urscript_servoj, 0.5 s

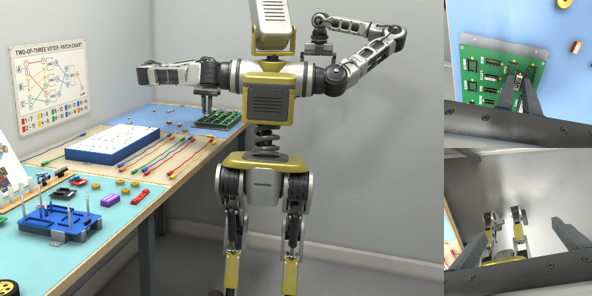R joints 133 49 -97 120 -53 99 -108, 309 -171 266, 0 -1 -100, 0 -100 1, 110. L joints 72 72 -70 122 -93 96 38, 361 297 70, 1 0 -100, 19 98 1, 15. Torso joints 327. Base. Camera -1616 -80 536, 94 14 -30, 16 -99 2
servoj([2.3222, 0.8520, -1.6925, 2.0872, -0.9237, 1.7238, -1.8887]) # right
rq_move(0) # right
servoj([1.2597, 1.2563, -1.2183, 2.1330, -1.6296, 1.6678, 0.6672]) # left
rq_move(221) # left
set_torso([0.327])
set_base([0.000, 0.000, 0.0000])

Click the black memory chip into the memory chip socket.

servoj([1.2340, 1.2282, -1.2330, 2.1500, -1.6580, 1.6468, 0.7331]) # left
rq_move(255) # left
set_base([0.000, 0.000, 0.0002])
